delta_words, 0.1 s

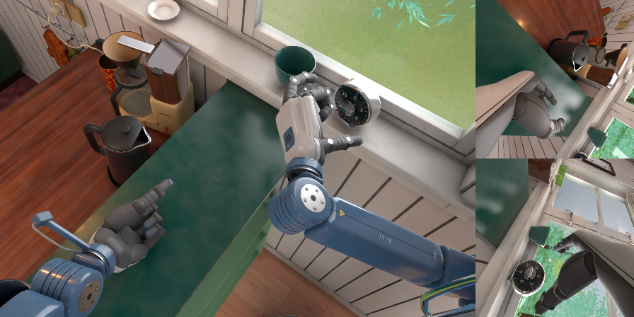R 236 625 479, 75 26 61, -59 -18 79, 136, tips 21 -16 175, 34 147 178, 9 149 178, -14 57 94, -30 55 85. L -126 727 332, 66 2 75, 29 -93 -24, 23, tips 22 -35 176, 21 -98 178, 9 -61 106, -14 -57 94, -30 -55 85. Camera 1968, 5 87 49, 100 -5 0

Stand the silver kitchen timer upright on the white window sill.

done
